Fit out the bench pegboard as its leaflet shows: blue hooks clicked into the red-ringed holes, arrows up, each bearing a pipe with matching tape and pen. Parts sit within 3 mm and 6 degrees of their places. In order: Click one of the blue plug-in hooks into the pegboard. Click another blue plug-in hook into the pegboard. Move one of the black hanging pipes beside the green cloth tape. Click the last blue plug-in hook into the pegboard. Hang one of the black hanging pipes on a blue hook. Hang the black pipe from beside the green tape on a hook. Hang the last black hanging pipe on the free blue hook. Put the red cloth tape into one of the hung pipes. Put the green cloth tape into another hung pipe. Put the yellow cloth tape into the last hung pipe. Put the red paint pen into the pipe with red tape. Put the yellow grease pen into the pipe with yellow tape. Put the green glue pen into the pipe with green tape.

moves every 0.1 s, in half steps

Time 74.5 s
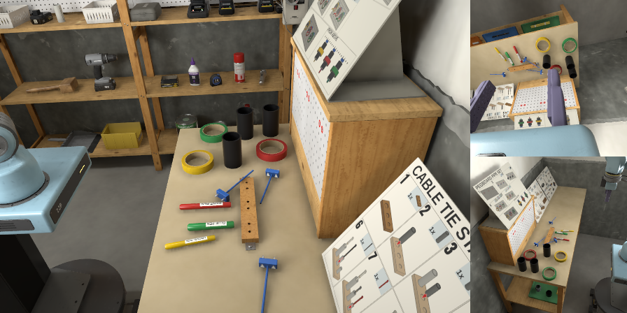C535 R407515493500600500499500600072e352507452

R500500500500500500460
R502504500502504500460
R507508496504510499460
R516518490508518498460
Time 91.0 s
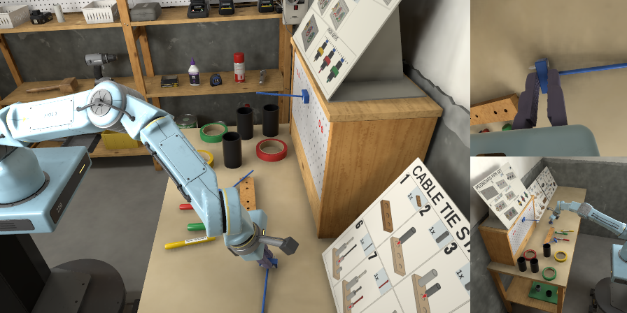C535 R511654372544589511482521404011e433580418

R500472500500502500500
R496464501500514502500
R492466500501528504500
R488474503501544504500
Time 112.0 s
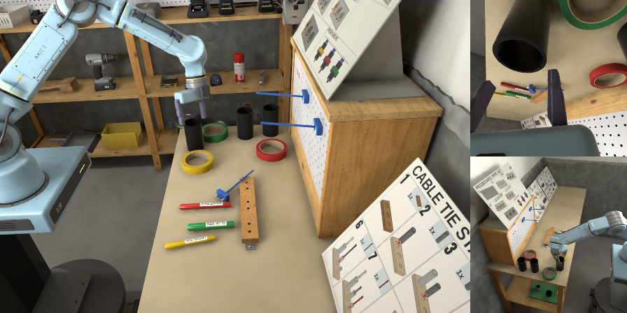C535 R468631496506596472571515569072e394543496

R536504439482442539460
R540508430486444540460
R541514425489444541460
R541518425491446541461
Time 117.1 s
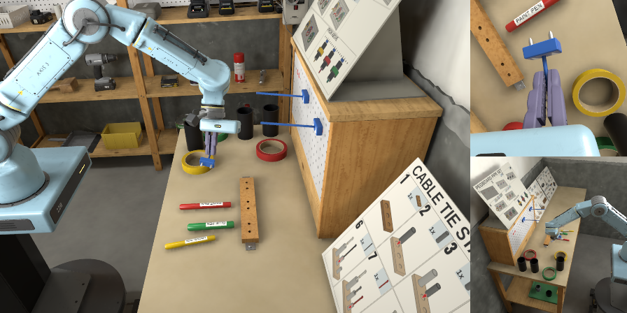C535 R475631450492590457402502521003e414543460

R482440555523436495500
R492440557519434494500
R503440559517434492500
R518442562512432489500
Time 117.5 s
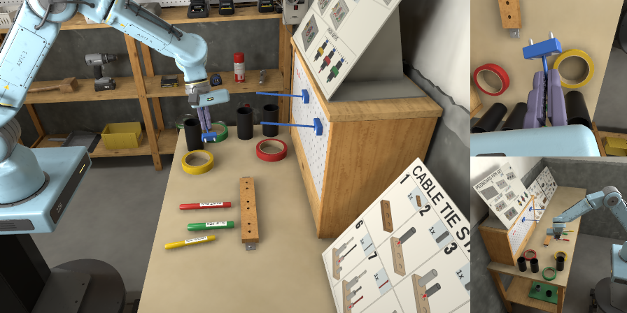C535 R474618463516595472404508472003e401529456

R531444559510432488500
R546446559505434485500
R558448557502436483500
R567454555500438482500
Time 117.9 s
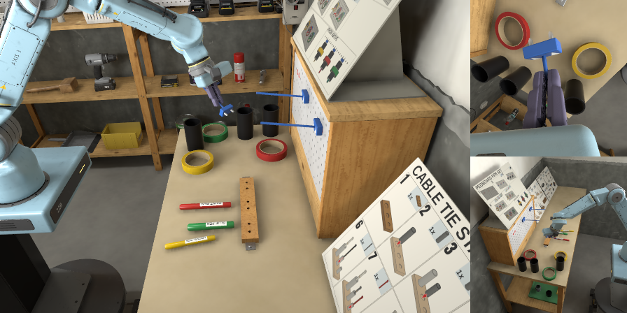C535 R485606475537592488431518430003e397526452

R577458551498442480500
R585462549495446479500
R592466545495450479500
R598472538493454477500
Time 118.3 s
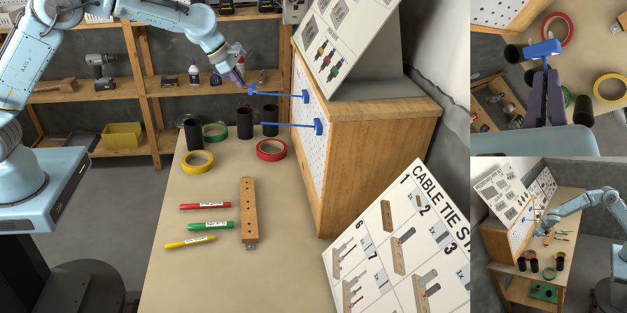C535 R503598486553585502467523409003e404531450

R597476532493460479500
R568486520495474485500
R537496508498488492500
R528498508499490494500
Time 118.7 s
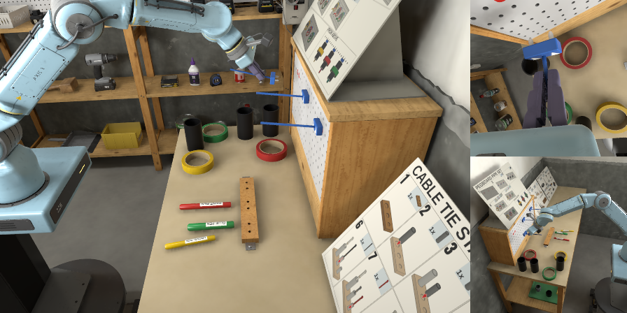C535 R515595490560580509485522404003e412539450

R539498508496488493500
R553500507496484491500
R559500507495484489500
R542502503496490493500
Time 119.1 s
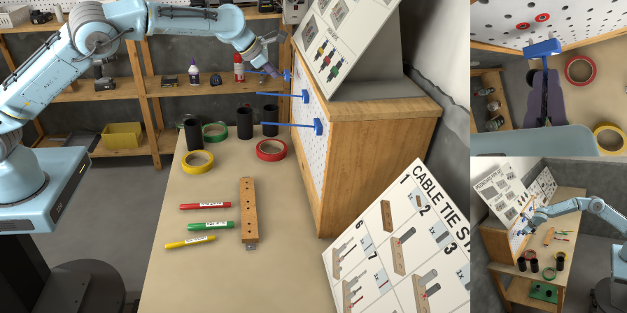C535 R526595491564576513497519402003e419548450

R515500503499496496500
hold
hold
R505500503500500498500
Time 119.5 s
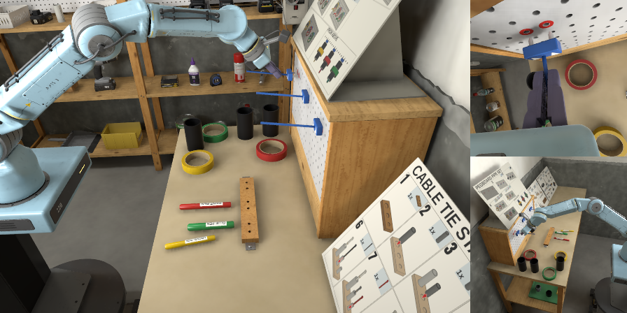C535 R527595491564575514498519402003e420549450

R507498505
R509498504
R508500500
R508502500
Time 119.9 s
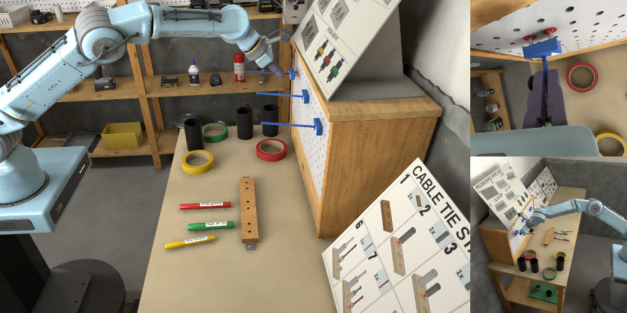C535 R529595492565575514499519402003e421551451

R511500502
R515500501
R518500500
R520502500
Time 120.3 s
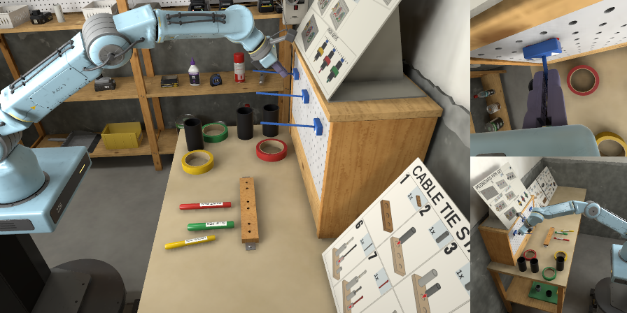C535 R532595492565575514498519402003e424555453

R522500499
R525502501
R525504501501500496500
R525504501
hold
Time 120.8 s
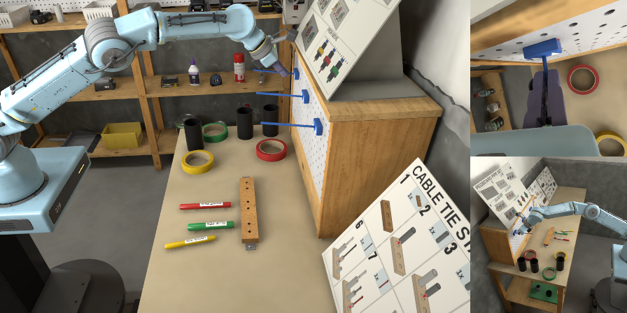C535 R532595492564576514498519402003e425557454

R516502500
R506500501
R500500500
R496498499
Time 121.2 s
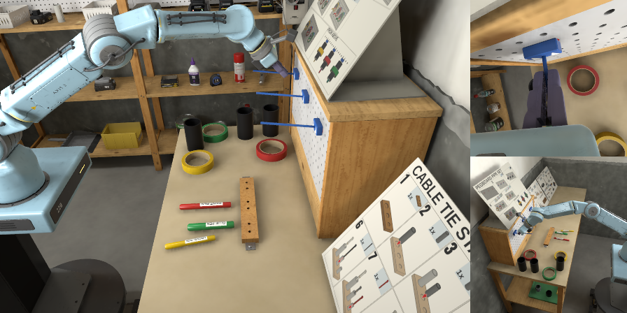C535 R532595492564575514498519402003e424555453

R496498499
hold
hold
R498498500500500500500 B500500500
hold
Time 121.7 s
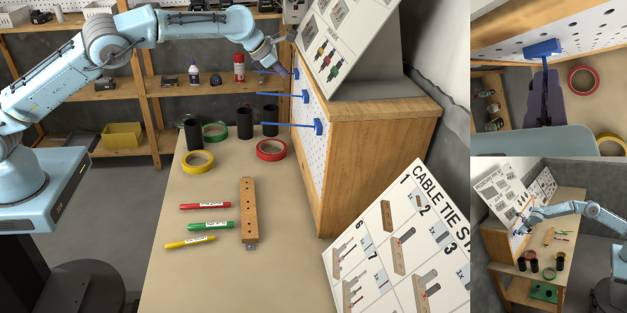C535 R532595492565575514498520402003e424555453

hold
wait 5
R500500500500500500510
R500500500500500500507
hold
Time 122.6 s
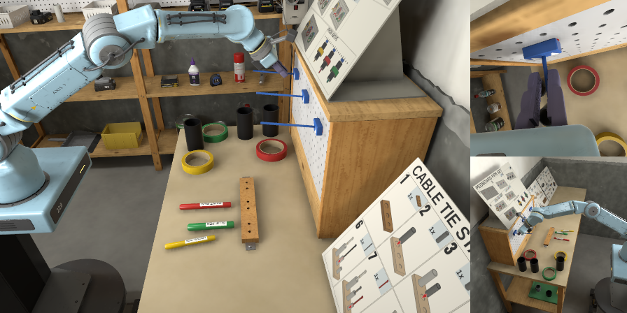C535 R532595492565575514498520402014e424555453

hold
R496496501
R487486495
R475474491
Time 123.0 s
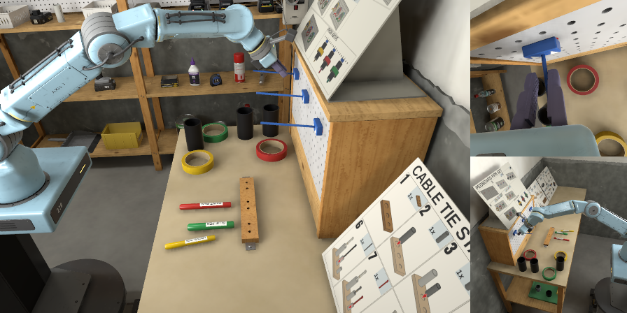C535 R531594492565575514498520402013e423553452

R459460493500502500500
R445454500498506500540
R423456513494514501540
R407468525490520500540
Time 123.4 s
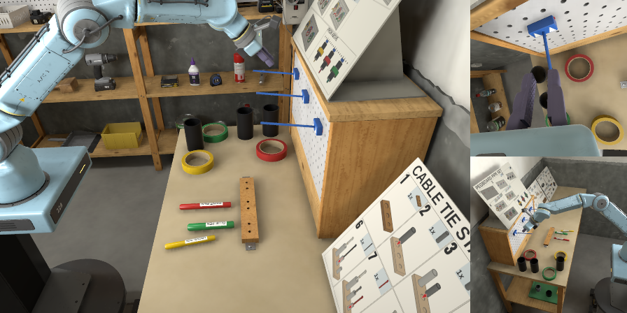C535 R519585492565575509494518402021e413539451

R400492537488524501540
R402516540490526500538
R415542541490526500500
R427564541489524498500
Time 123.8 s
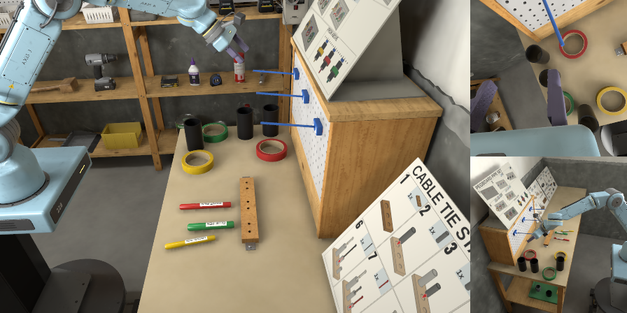C535 R498587500566575492476511404072e398528463

R442584542489522498500
R453596539489522498500
R470606531491520498500
R481602525491516498500
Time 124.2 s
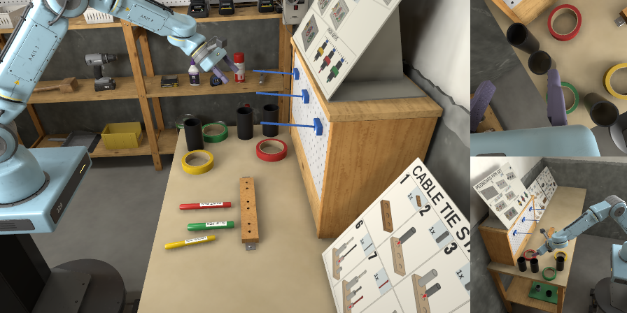C535 R488607508564573477461505408072e397533478

R491568514494510499500
R495536507498506500500
R500530502500504498500
R505544503498506498500
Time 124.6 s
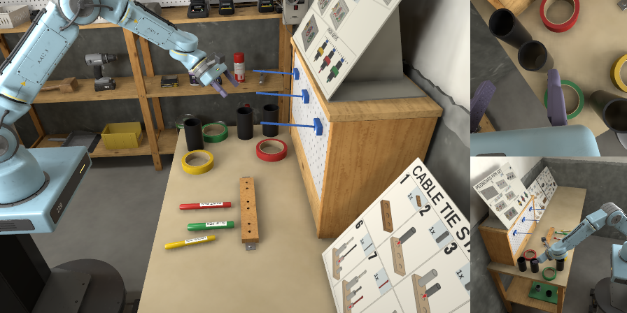C535 R487619510563572471456503410072e399539485

R513560501496508499500
R520562496496508499500
R514540497
hold
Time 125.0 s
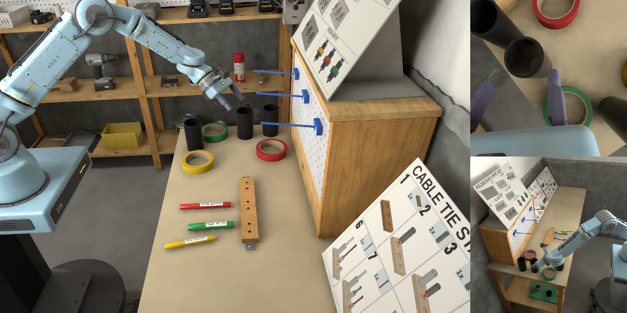C535 R490630510562571466451500413072e404547490

R498498500
hold
R503504497
R514516491
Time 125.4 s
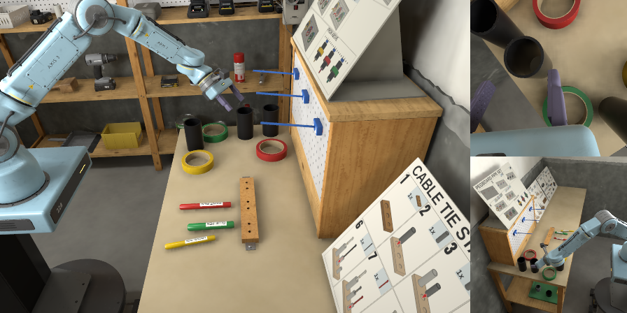C535 R490630509562571466451501413072e404547490

R525530484
R527536484
R525532484
R522526487
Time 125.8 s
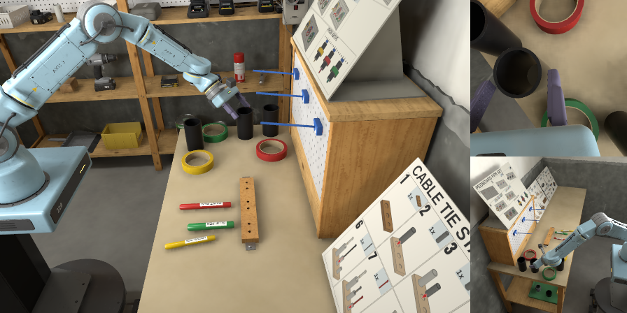C535 R496637506562571466451501413072e409553489

R516520490
R511512495
R508506498
R504502501
